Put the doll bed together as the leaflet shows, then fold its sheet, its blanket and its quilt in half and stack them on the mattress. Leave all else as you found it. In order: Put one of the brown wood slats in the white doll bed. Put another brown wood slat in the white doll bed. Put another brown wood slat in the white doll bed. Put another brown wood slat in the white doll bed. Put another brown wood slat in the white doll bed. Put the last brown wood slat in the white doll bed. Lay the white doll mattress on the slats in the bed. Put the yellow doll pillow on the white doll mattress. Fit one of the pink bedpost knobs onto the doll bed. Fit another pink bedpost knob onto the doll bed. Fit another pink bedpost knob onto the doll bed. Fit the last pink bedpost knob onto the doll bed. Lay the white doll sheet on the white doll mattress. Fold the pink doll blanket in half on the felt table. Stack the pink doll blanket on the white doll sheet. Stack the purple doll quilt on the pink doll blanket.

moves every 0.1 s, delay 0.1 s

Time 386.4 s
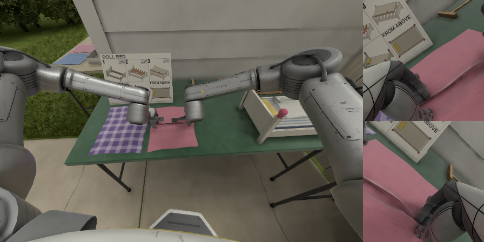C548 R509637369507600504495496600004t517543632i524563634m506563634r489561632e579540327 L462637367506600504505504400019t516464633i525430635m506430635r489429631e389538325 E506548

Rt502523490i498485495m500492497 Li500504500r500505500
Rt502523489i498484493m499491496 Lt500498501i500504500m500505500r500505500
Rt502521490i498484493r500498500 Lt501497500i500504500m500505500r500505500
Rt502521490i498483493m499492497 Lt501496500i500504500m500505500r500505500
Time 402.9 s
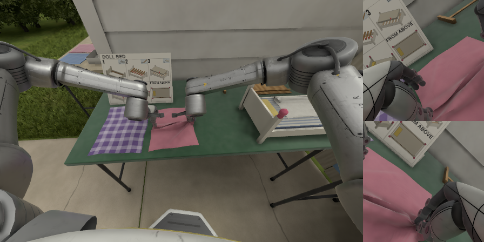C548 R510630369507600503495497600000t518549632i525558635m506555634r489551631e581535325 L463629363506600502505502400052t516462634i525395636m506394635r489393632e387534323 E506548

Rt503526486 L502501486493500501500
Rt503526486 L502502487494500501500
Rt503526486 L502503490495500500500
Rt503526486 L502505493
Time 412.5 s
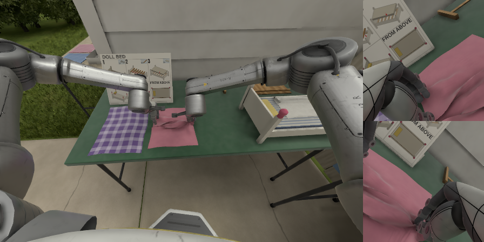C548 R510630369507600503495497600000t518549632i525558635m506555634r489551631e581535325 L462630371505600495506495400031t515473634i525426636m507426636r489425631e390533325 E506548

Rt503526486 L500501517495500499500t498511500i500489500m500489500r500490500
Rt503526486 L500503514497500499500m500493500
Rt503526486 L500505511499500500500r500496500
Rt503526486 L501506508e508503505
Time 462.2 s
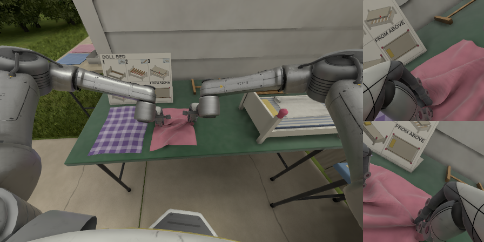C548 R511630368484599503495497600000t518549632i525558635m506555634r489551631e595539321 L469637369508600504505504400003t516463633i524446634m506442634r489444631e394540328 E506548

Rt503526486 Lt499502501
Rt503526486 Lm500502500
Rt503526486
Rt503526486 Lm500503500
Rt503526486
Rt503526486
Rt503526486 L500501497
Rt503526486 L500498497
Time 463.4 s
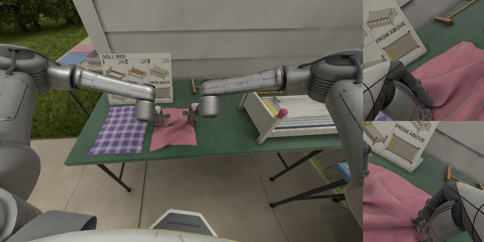C548 R511630368484599503495497600000t518549632i525558635m506555634r489551631e595539321 L469635369509600504505503400004t516465634i525446635m506445635r489442631e394539328 E506548

Rt503526486 L500494500t499504500i500485500m500486500r500488500
Rt503526486 Lt499506500i500490500m500491500r500491500
Rt503526486 L501499499
Rt503526486
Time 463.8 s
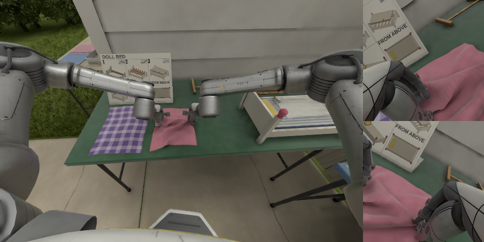C548 R511630368484599503495497600000t518549632i525558635m506555634r489551631e595539321 L469633369509600504505503400024t515469634i525429635m506429635r489429631e393537328 E506548

Rt503526486
Rt503526486 Lt499504500i500497500m500496500r500497500
Rt503526486 L500499498t499507500i500493500m500493500r500493500
Rt503526486 L500498498t498509500i500491500m500491500r500491500
Rt503526486 L500498498t498510500i500490500m500491500r500490500
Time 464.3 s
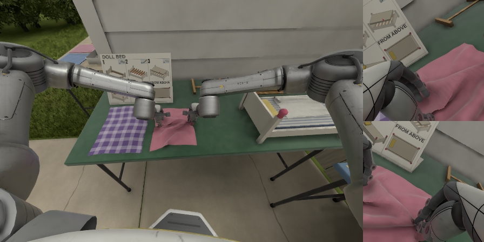C548 R511630368484599503495497600000t518549632i525558635m506555634r489551631e595539321 L469633369509600504505503400032t515473634i525425635m506425635r489424631e393537328 E506548

Rt503526486 L501498497r500494500
Rt503526486 L501498497499500500500
Rt503526486 L501497497t500501500m500499500
Rt503526486 L500497497
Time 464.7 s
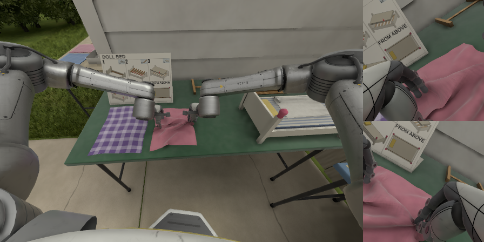C548 R511630368484599503495497600000t518549632i525558635m506555634r489551631e595539321 L469633368509600503505503400051t513483634i525415635m507416635r488415631e393537327 E506548

Rt503526486 L500498497
Rt503526486 L501498497
Rt503526486 L501498497
Rt503526486
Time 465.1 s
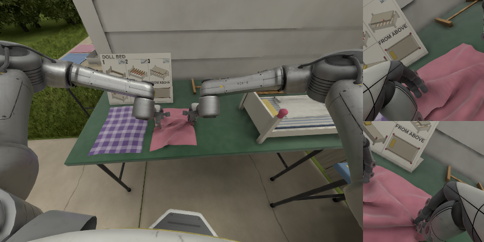C548 R511630368484599503495497600000t518549632i525558635m506555634r489551631e595539321 L469632367509600503505502400052t513483634i525415635m507416635r488415631e393536327 E506548

Rt503526486
Rt503526486 L500500499
Rt503526486 L500501499
Rt503526486 L500502499
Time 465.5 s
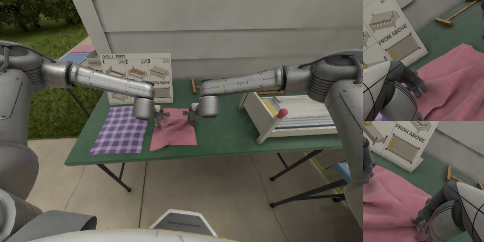C548 R511630368484599503495497600000t518549632i525558635m506555634r489551631e595539321 L469632367509600503505502400052t513483634i525415635m507416635r488415631e393536327 E506548

Rt503526486
Rt503526486 L501500499
Rt503526486
Rt503526486
Rt503526487 Lt500498500i500501500m500501500r500501500
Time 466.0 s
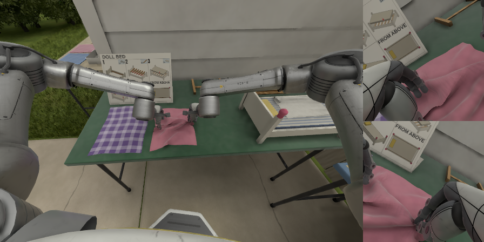C548 R511630368484599503495497600000t518549632i525558635m506555634r489551631e595539321 L469633367509600503505502400052t513483634i525415635m507416635r488415631e393537327 E506548

Rt502520490i497485493m500494497r500503500 L500497499t501495500i500504500m500505500r500504500
Rt499503498i499497497m501503499r500509500 L500495500t501492500i500508500m500508500r500508500
Rt498488502i500507500m501510501r500515501 L500493501t502490500i500510500m500510500r500510500
Rt497485503i500508500m500511501r500509500 L500492501t502489500i500511500m500510500r500510500
Ri500508501r500507500 L500491503t502490500i500510500m500510500r500510500
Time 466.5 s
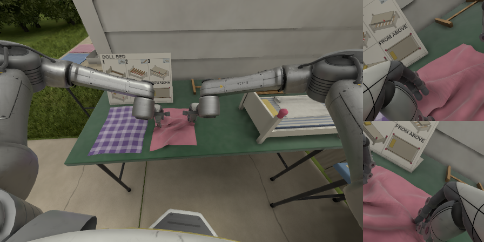C548 R511630368484599503495497600000t518547632i525559634m507559634r489560631e595539321 L469631368509600503505502400036t514475634i525423635m506424635r488423631e393536327 E506548

Rt499494501 L499492505t501497500i500505500m500505500r500505500
R500497499 L498494507t500497500i500505500m500504500r500505500
R500493499 L497496509t500499500i500501500m500501500
R500490499 L496497511t501490497i499505498m500503498
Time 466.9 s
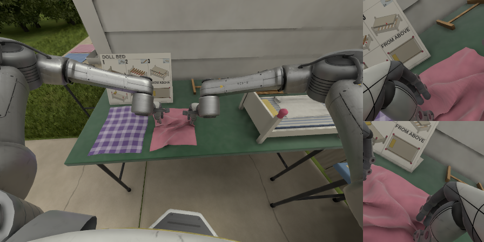C548 R511630368484599503495497600016t516534635i525567635m506567635r489567631e595539321 L469629369509600503505502400019t516467634i525432635m506433635r489432631e392534326 E506548

R500489500 L496498511t500498500i500501500m500501500
R499490504 L496498511501500501500t500497499i500502500m500501500
R498492509499500499500 L496498511t500491497i499505498m500503499
R496495515 L496498512t500502500i500499500m500499500
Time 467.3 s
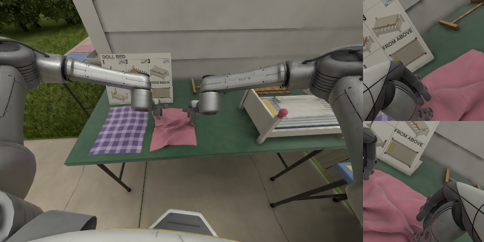C548 R511625369484599503495496600016t516534634i525567635m506567635r489567631e595536321 L467628375508600503505502400012t516463634i525435635m506435635r489434631e392534326 E506548

R495497520499500498500 L495498512501500500500t500498500i500501500m500501500
R495499522499500498500 L496498511t500493498i500503499m500502499
R494500522 L496499510t501489497i499506498
R495502521500500499500 L497502510t499507502i500496501m500498501
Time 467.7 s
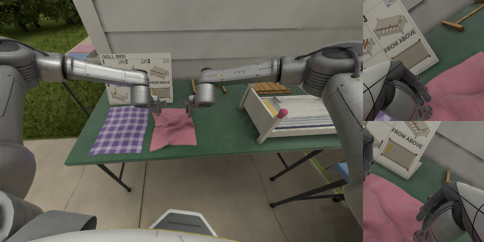C548 R508624378487599500495499600016t516534634i525567635m506567635r489567631e590536323 L465627381508600504505503400004t517457632i524439634m506437634r489434631e391533326 E506548

R495504520 L498504509
R496507517500500499500 L498505509
R496509514 L498506508e506504504
R498511513 L499507507
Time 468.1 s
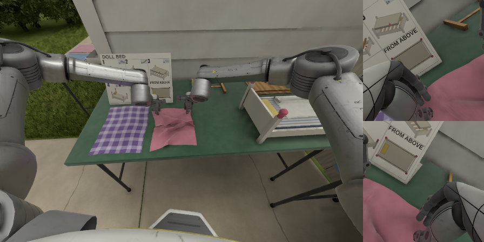C548 R506626387489599499495500600016t516534634i525567635m506567635r489567631e584539325 L463629385508600504505503400012t516463634i524435635m506435635r489434631e392535326 E506548

R498512511 L500506506
R499512507 L500507503
R500511503 L499508501
R500509501 L500508500
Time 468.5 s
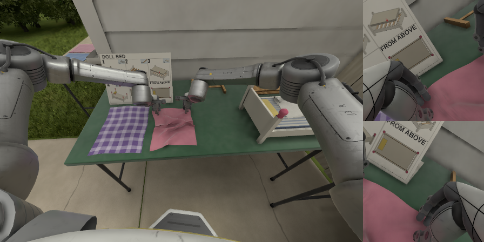C548 R505632392489599499495500600016t516534634i525567635m506567635r489567631e580544326 L463633388508600504505503400013t516464634i524435635m506435635r489434631e394536327 E506548

R500508500 L501506499
R501506499 L501505499
R501504499 L501504499
R501503499 L501502499
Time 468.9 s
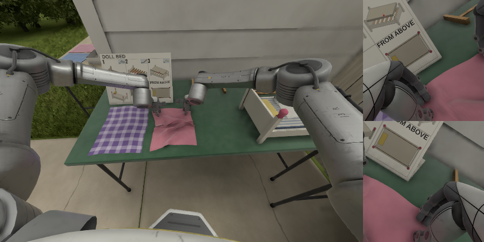C548 R505636392489599499495500600016t516534634i525567635m506567635r489567631e579546326 L463636389508600504505503400013t516464634i524435635m506435635r489434631e394539328 E506548

L501501498
R501502498 Li500498500
Rm501501501 L501501499t500496499i500501500m500501500r500504500
Lt500492498i500503499m500502499
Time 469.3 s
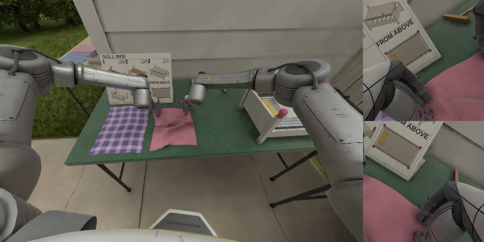C548 R505636393489599500494499600016t516534634i525567635m506566635r489567631e579547327 L463637389508600504505504400013t516463634i524435635m506435635r489434631e394539329 E506548

Lt501490497i500505499m500503499r500504500
Lt500493498i500503499
R500502499 L500500500t499507502i500498501m500499501r500496500
R500502500t500501500m500501502 L500500500
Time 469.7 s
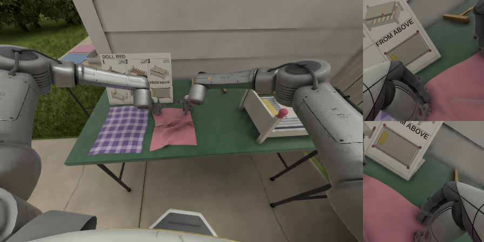C548 R505636393489599500495499600016t516534634i525567635m507566635r489567631e579547327 L463637389508600504505504400002t518455631i524438634m506436634r489439631e394539328 E506548

R501502502m500502502 L500500502m500498501
R501502504 L500500504t499505501
R501502507m500504502 L499501506t499505501m500497501
R501502510t501504499m500505502 L499501507
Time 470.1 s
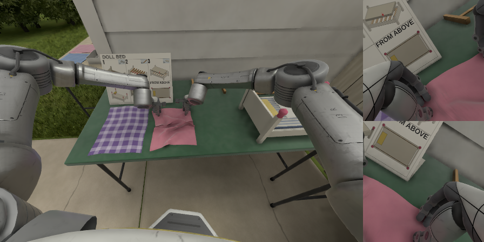C548 R504636394489599500495500600017t515532635i525567635m507564635r489567631e578547327 L463637390508600504505504400011t516463634i524435635m506436635r489434631e395539329 E506548

R501502512 L498501509m500498501
R501502513t501505498m500506502 L497502510
R500502513t501504499 L497502511t501496500m500501500
R500502514t501503499m500507503 L497502512t501492499
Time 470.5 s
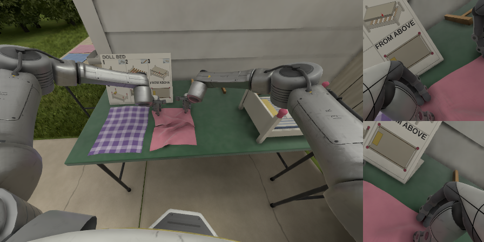C548 R504636398489599499495500600016t516533635i525567635m506564634r489567631e576549328 L462636393508600503505503400020t515470635i524435635m506433636r489434631e396540330 E506548

R501501514m500508503 L497503512t502489499
R501501513m500509504 L498503512t502487498
R501502512t500501500 L498503511t503484497
R501502512m500509503 L498503510t503483497
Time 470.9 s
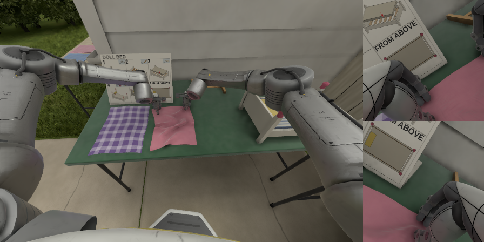C548 R504636405489599499495500600013t516536633i525567635m506564634r489567631e573552328 L462636398508600503505502400022t514473636i524435635m506434636r489434631e397540331 E506548

R500501510t500500501m501511504 L498502509t503484496
R500501508 L499502507m500499500
R501502505t500501500m501511504 L500501504t500502500
R501502503 L500499502t499507502m500495502
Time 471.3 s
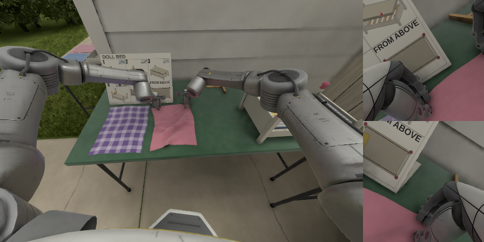C548 R504636409489599499495500600017t516533635i525567635m506566635r489567631e571554328 L461637402508600503505503400003t518456632i524436635m506439633r489434631e398541331 E506548

Rt501503499m500510504 Lt499508502i501499501
Rm500510504 L501500500t499506501m500496502
Rm500511504 Lt499506501m500496502
R502502500 Lt499506501
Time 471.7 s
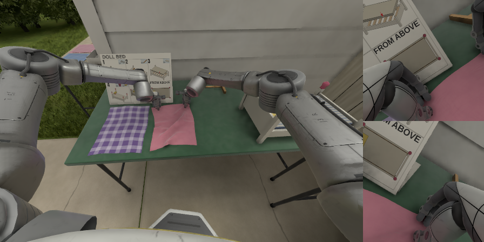C548 R504636410489599500495500600015t516534634i525567635m506566635r489567631e570554328 L461637403508600504505504400009t517460633i525435636m506436634r489434631e398541331 E506548

Rt500499500 Lm501495502
R502501500 Lt499505501
R502499500m501512504 L500498499m501495502
R501496499m501512504 L500494499
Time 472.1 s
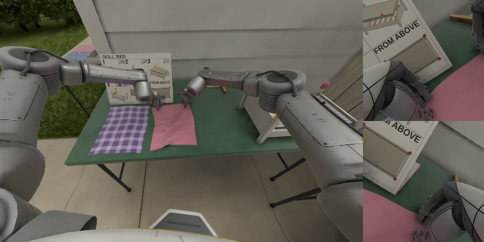C548 R504636410489599500495500600015t516535634i525567635m506566635r489567631e570554328 L461637403508600504505504400012t516463634i525435636m507435635r489434631e398541331 E506548

R501491497 L501490497t500502501
R502487494m500506502 L502487494t500498500m499502499
R503486489m499496499 L503486489500500499500t501497500m499503499
R503487484501500501500m499491497 L503486485500500498500
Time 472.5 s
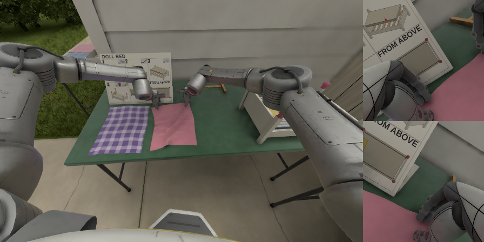C548 R505632408489599500495500600021t516535634i525567635m507577639r489567631e572551327 L461633401508600504505504400017t516466635i525435636m507432636r489434631e397539329 E506548

R504487479502500501500m500491497 L504487480500500498500
R505488476 L506488477500500498500m500501500
R505491474 L507491475499500498500
R505494474500500500500 L507494475e498494498
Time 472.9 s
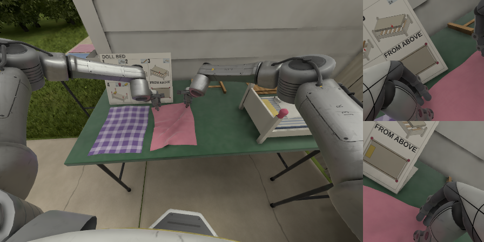C548 R506628399488599502495497600016t516535634i525567635m507567636r489567631e579544326 L463627392512599504505504400014t516464635i525435636m506434636r489434631e393535327 E506548

R503497481 L505497481
hold
R501500498
L501500500500500500500
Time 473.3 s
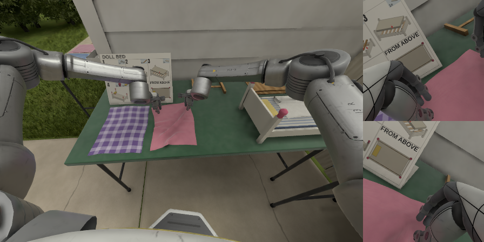C548 R507627394488599503495497600016t516535634i525567635m507567635r489567631e583541326 L464627386512599504505503400014t516465635i525435636m506435636r489434631e391533326 E506548

L501499499
hold
R501499498t499497500i500503500m500503500r500503500 Lt500501500i499499500m500498500r500498500
R501499497t499493500i500507500m500506500r500507500 L501499497t499504500i500495500m500495500r500495500
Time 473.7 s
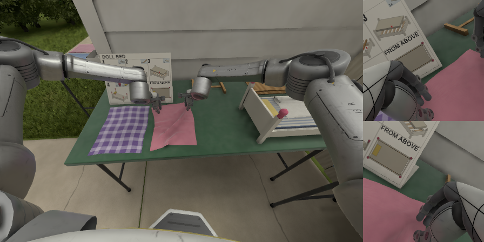C548 R507627393488599502495497600016t516534634i525567635m507567635r489567631e583541325 L465627386512599504505503400014t516465635i525435636m506435636r489434631e392533326 E506548

R501499495t498490500i500509500m500509500r500510500 L502499495t499508500i500492500m500492500r500492500
R501499493t498489500i500510500m500510500r500511500 L502500493t498510500i500490500m500490500r500490500
R501500491t498489500i500511500m500511500r500511500 L502500492t498511500i500489500m500490500r500489500
R501500491t498490500i500511500m500511500r500510500 L502499492t498511500i500489500m500489500r500489500
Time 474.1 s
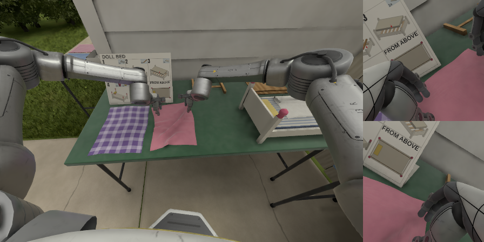C548 R507627392488599502495497600039t514523634i525578635m507578635r489580631e584540325 L465627384512599504505503400033t515474635i525425636m506425636r488424631e391533326 E506548

R502500490t498490500i500511500m500511500r500510500 L502499491t498511500i500489500m500489500r500489500
R502500490t498490500i500510500m500510500r500510500 L502500491t498511499i500490500m500489500r500490500
R501500490t498489500i500510500m500510500r500511500 L502500491t498510499i500490500m500490500r500490500
R501499491i500508500m500508500 L502499491
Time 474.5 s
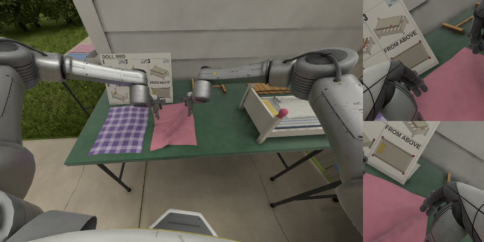C548 R508627388488599502495497600066t512510634i525593635m507593636r489593632e585539325 L466627381512599504505503400061t512488634i525411636m506410636r488410631e391533325 E506548

R502499491 L502499491
R502500491 L502500490
R501500490 L503500490
R501500490 L503500491
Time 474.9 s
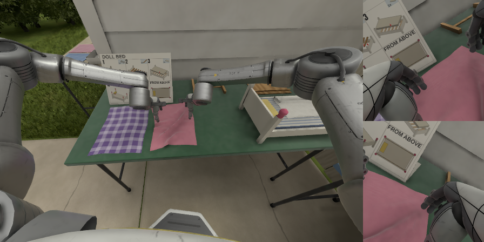C548 R508627384488599502495497600079t511504634i525599635m507599636r489599631e587539324 L466627377512599504505503400070t512492634i525406636m506406636r488405631e390533325 E506548

R501499491 L502499491
R502499492 L502499492
R502500492 L502499493
R501500494 L502500494
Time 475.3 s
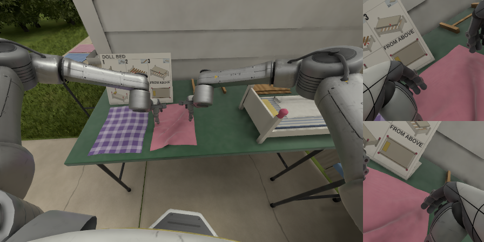C548 R508627381488599502495497600079t511504634i525599635m507599636r489599631e588538324 L467627374512599504505503400070t512492634i525406636m506406636r488405631e390534325 E506548

R501500496 L501500496
R500499497
hold
hold
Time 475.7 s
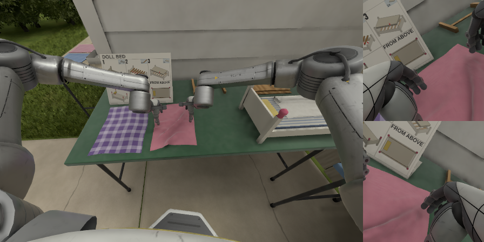C548 R509628380488599502495497600079t511504634i525599635m507599636r489599631e588538324 L467628373512599504505503400070t512492634i525406636m506406636r488405631e390534325 E506548

R501502499t500498500i500501500m500501500r500502500 L501501498
R501504499t499496500i500504500m500504500r500505500 L501504497t499504500i500496500m500496500r500496500
R500507499 L502507497t499506500i500493500m500493500r500493500
R500509500 L502509496
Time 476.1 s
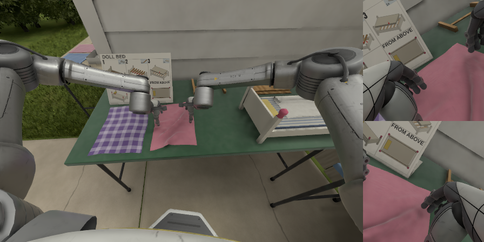C548 R508629380488599502495497600082t511501634i525600635m507600636r488601632e588539324 L467629373512599504505503400072t511493634i525405636m506405636r488404631e390535325 E506548

R500510500 L501510496
R499510499 L501509496
R499508499500500500500 L501507496t500501500
R500506499 L501506497
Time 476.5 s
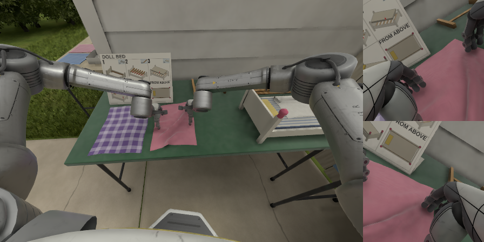C548 R508634380488599502495497600087t510499634i525603635m507603636r488604632e587542324 L468633371512599504505503400083t511498634i525399636m506399636r488398631e391538326 E506548

R501505499 L501505498
R501504499 L501505499
R501503499 L501504499
R500503499 L501503499
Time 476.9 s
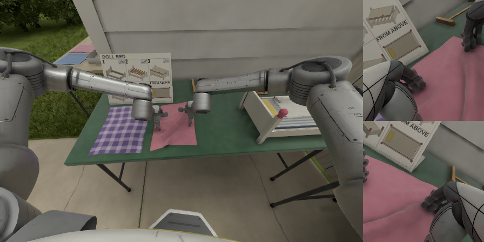C548 R508636380488599502495497600087t510499634i525603635m507603636r488604632e587544324 L468636371512599504505503400084t510499634i525399636m506399636r488398631e391540327 E506548

R500503498 L500502499t500499500i500499500r500501500
Rm499501500 Lt500494501i500501500m500501500r500505500
R500504499 Lt500491500i499504500m500503499
Rt500499499m499500500 L500502500500500500500t500492500
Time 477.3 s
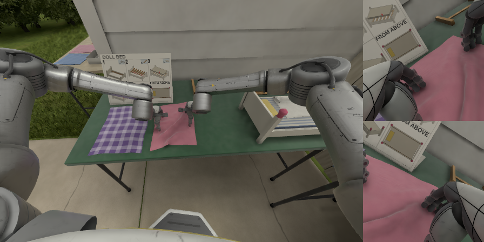C548 R508636380488599502494498600087t510500634i525603635m507603635r488604632e586544325 L468637371512599503505503400083t511498634i525399636m506399636r488400631e391540327 E506548

Lt500492500i500502500m500502500r500502500
Lt500493501i500501500m500502501r500503500
R501503499t500503500i500498500m500498500r500499500 L500502500t500491500i500502500
R501503498t501506501i500495500m500494501r500495500 L501502499t501477499i500510500m500506500
R501503497t501510501i500492500m500491501r500492500 L501502497t503462496i499518500m500511499
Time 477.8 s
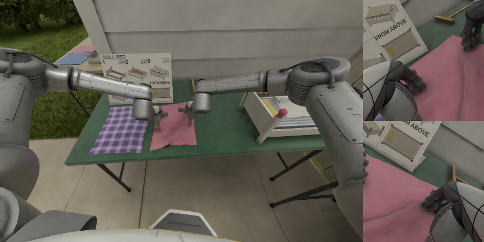C548 R508636381488599502494497600087t510499633i525602635m507603635r488603632e586545325 L468637371512599502505502400079t511497634i525403636m506402635r488405631e391540327 E506548

R501502496t502512501i500490500m500487500r500490500 L500502497t504456492i499521498m500515498r500503500
R500503495t502513501i500490500m499500500r500490500 L500502498t504460488i499521495m500518497r500506500
R500503495t500501500i500489500r500490500 L501501496t502475490i499520494m500521497r500509500
R500503495i500490500r500490500 L501500495t499492497i500512497m500517498r500510500
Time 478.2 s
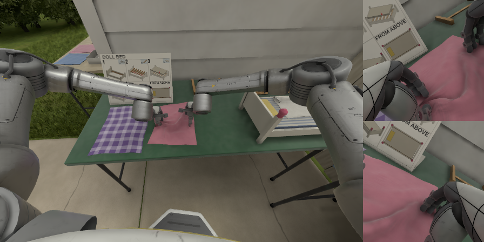C548 R508636379488599502494497600075t511503634i525590635m507599635r489592631e587544325 L468637370512599503505502400015t519453627i523428634m507415634r488409631e391541327 E506548

R500503496t501515500i499494500m499492500r500500499 L500500495t497503503i500505500m500508500r500512500
R500503496t502532497i499488498m499486500r500502500 L500500496t497508505i500502501m500502502r500513500
R500503495t504545491i499482495m499481498r500502500 L501500496t497510505i500500501r500513500
R500503496t504542489i499481495m500481498r500497500 L501500496t497509504i501498501r500513500
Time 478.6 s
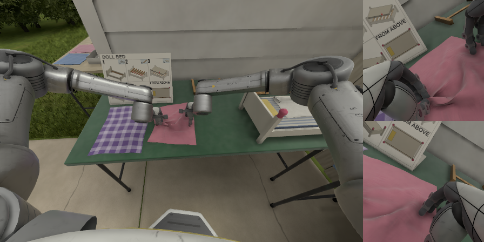C548 R508636378488599501494498600059t512512634i524578635m506598635r488587631e587544325 L468637369512599503505503400001t519451627i524435633m507431633r489420632e391541327 E506548

R500502495t501524491i499484496m500478497r500493500 L500501496500499500500t498508503i501498501m500500501r500509499
R501501494t498504499i500492499m500482498r500491500 L501501495t497514504i501494502m500496502r500502499
R501501494t497494504i500497501m500488499r500490500 L501501494500500500500t497515503i501491502m500491502r500496499
R501501496500500500500t496489506i500500502m500495501r500490500 L501501495t498513502i500488501m500488502r500492499
